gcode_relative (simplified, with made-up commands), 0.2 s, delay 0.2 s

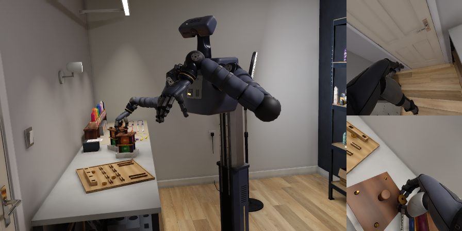R 182 -818 179, 2 -1 -100, 97 -24 2, 22, tips 15 28 124, 24 66 125, 6 65 126, -10 40 66, -21 39 60. L 457 319 436, 0 0 -100, -100 0 0, 96, tips 15 12 123, 21 -106 124, 4 -106 125, -13 -107 122, -28 -104 102. Base. Camera 1071 1307 625, -52 -84 -16, -84 54 -6

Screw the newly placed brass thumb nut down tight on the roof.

T1 G91 G1 X0.1 Y-0.5 Z0.2 A-0.2 B0.1 C-7.0 S3.4
T1 M100 (thumb) 0.7 7.9 -1.9
T1 M100 (index) -0.9 -3.1 0.1
T1 M100 (middle) 0.0 -3.8 -1.0
T1 M100 (ring) 0.0 0.0 -2.9
T1 M100 (little) 0.8 0.1 -3.1
